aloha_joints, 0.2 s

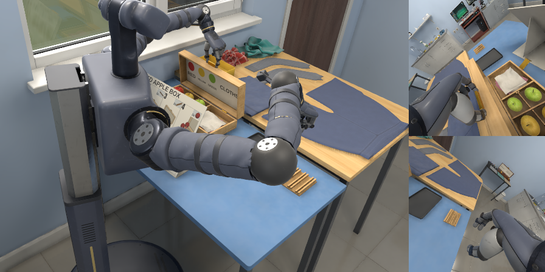R joints 129 56 -113 118 -94 64 -130, 508 -196 370, -1 0 -100, 97 24 0, 44, tips 15 18 125, 24 76 125, 6 76 125, -10 40 66, -21 39 60. L joints 81 63 -71 48 117 -91 -82, 552 506 247, -1 -1 -100, -36 93 0, 28, tips 15 -17 124, 15 -76 125, 6 -44 63, -10 -42 57, -22 -42 51. Torso joints 698. Base. Camera -154 -977 1061, 34 72 -60, 92 -38 7
[1.410, 1.093, -1.244, 0.844, 2.041, -1.592, -1.436, 0.29, 0.015, -0.017, 0.124, 0.015, -0.076, 0.125, 0.006, -0.044, 0.063, -0.010, -0.042, 0.057, -0.022, -0.042, 0.051, 2.256, 0.978, -1.972, 2.061, -1.636, 1.113, -2.268, 0.45, 0.015, 0.018, 0.125, 0.024, 0.076, 0.125, 0.006, 0.076, 0.125, -0.010, 0.040, 0.066, -0.021, 0.039, 0.060, 0.698, 0.000, 0.000, 0.000]

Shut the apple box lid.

[1.384, 1.183, -1.255, 1.000, 2.080, -1.557, -1.386, 0.14, 0.016, -0.037, 0.120, 0.018, -0.055, 0.121, 0.006, -0.044, 0.063, -0.011, -0.042, 0.057, -0.021, -0.041, 0.052, 2.257, 0.977, -1.972, 2.062, -1.637, 1.113, -2.266, 0.45, 0.015, 0.017, 0.125, 0.024, 0.076, 0.125, 0.006, 0.076, 0.125, -0.010, 0.040, 0.066, -0.021, 0.039, 0.059, 0.699, 0.000, 0.000, 0.000]
